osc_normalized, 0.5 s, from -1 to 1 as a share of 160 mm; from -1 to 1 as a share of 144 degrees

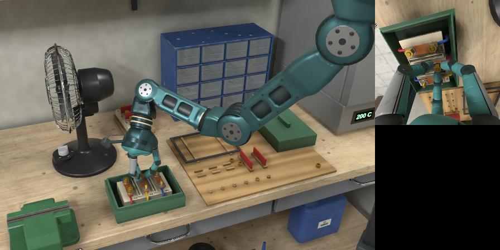R 529 127 74, 0 -1 -100, 25 -97 1, 16, tips 0 -18 152, 15 8 152, -12 7 152. Base. Camera -112 836 833, 48 -70 -53, -82 -57 2

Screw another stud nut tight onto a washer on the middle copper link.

[-0.001, -0.004, -0.001, -0.003, -0.002, -0.238, 1.00, 0.000, 0.041, -0.014, -0.043, -0.023, -0.024, 0.045, -0.027, -0.024, 0.000, 0.000, 0.000]
